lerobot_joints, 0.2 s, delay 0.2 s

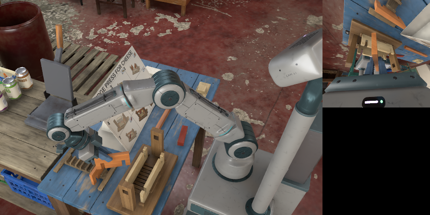R joints -27 40 11 72 -5 104 4, 465 265 1001, -47 -33 -82, 57 -82 0, 11. Torso joints 458. Base. Camera 24 761 1888, 30 -64 -71, -91 -42 0
{"j1.pos": -27.3, "j2.pos": 40.1, "j3.pos": 10.6, "j4.pos": 71.6, "j5.pos": -5.2, "j6.pos": 103.9, "j7.pos": 3.5, "grip.pos": 10, "t1.pos": 458.3, "forward.pos": 0.0, "left.pos": 0.0, "turn_left.pos": 0.0}

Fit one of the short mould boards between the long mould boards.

{"j1.pos": -26.9, "j2.pos": 33.1, "j3.pos": 9.2, "j4.pos": 85.2, "j5.pos": 5.8, "j6.pos": 95.4, "j7.pos": 18.0, "grip.pos": 0, "t1.pos": 458.3, "forward.pos": 0.0, "left.pos": 0.0, "turn_left.pos": 0.0}
